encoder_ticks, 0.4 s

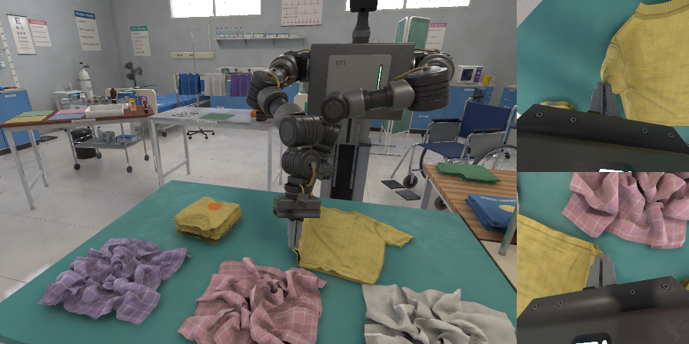R joints 83 6 -107 52 -62 -5 110, 689 -129 833, 25 0 -97, 45 -89 12, 2. L joints 85 -10 -103 83 -64 -9 -36, 460 -130 868, 8 -24 -97, 62 77 -14, 3. Torso joints 751. Base. Camera 1306 -47 1277, -89 -25 -37, -27 96 0
2993,2117,829,2636,1344,1987,3299,2,3013,1936,881,2998,1318,1945,1636,3,751,0,0,2048

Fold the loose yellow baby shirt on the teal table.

2988,2107,859,2627,1330,1965,3374,0,3008,1983,920,3035,1274,1945,1791,0,751,0,0,2048
